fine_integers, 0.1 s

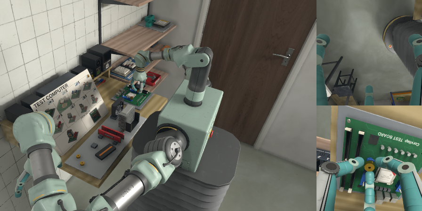R 474 -536 51, 0 0 -100, 28 96 0, 23, tips 0 -20 146, 17 11 146, -16 11 146. L 329 427 308, 0 0 -100, 30 -95 0, 142, tips 0 82 147, 71 -41 147, -71 -41 147. Base. Camera -89 765 1011, 24 -76 -60, -92 -38 12
47374,-53600,5107,-4476,-31049,24,2332,0,-1953,14598,1683,1054,14618,-1645,1065,14617,32873,42707,30751,-31036,-4782,75,14210,0,8200,14657,7108,-4105,14653,-7110,-4104,14653,0,0,0

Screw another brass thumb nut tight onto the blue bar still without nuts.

47416,-53641,5107,5404,-30898,41,2572,0,-2028,14627,1740,1067,14644,-1768,1072,14649,32866,42697,30746,-31048,-4784,76,14210,0,8202,14656,7109,-4106,14652,-7109,-4104,14653,16,13,2
